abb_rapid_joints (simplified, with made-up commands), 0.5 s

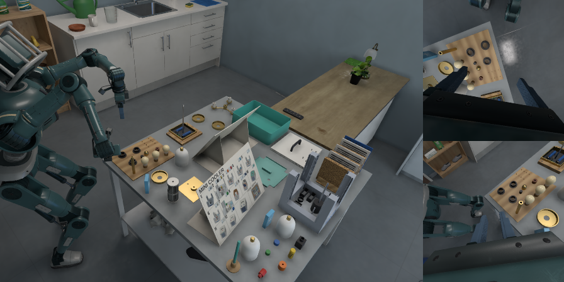R joints 127 -17 133 112 -106 -97 15, 390 -229 243, -1 71 -70, 100 0 -1, 27. L joints 105 22 -91 90 -76 94 -111, 463 54 284, 0 0 -100, 0 100 0, 110. Torso joints 366. Base. Camera 510 -1331 1193, 25 73 -63, 96 -26 8
T_ROB_R: MoveAbsJ [127.4,-17.2,133.4,112.2,-105.7,-96.6,15.1], v10, fine, tool0;
T_ROB_R: g_MoveTo 26.6;
T_ROB_L: MoveAbsJ [104.7,21.6,-91.4,89.8,-76.3,94.0,-111.5], v10, fine, tool0;
T_ROB_L: g_MoveTo 110.0;
Set_torso [366.3];
Set_base [0.0,0.0,0.0];

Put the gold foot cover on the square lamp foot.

T_ROB_R: MoveAbsJ [127.3,-17.1,133.4,112.2,-105.6,-96.6,15.1], v150, fine, tool0;
T_ROB_L: MoveAbsJ [104.7,21.5,-91.4,89.7,-76.3,94.0,-111.5], v80, fine, tool0;
Set_base [12.3,-76.9,13.4];
